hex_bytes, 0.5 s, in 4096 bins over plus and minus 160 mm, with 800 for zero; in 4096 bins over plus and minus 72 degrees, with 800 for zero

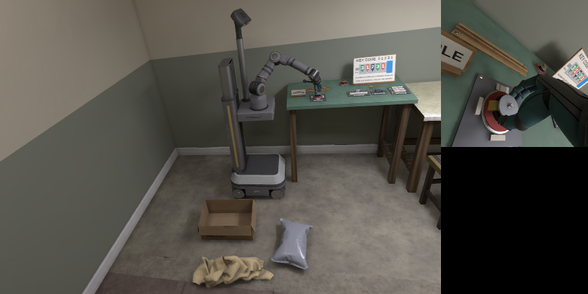R 633 904 2102, 0 100 0, 66 0 75, 36, tips 13 14 105, 20 64 105, 5 63 105. Base. Camera 948, -8 52 85, 99 16 0

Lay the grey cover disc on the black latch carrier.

80080080080080080071F7FF78F80380386080280085A7FE800800800
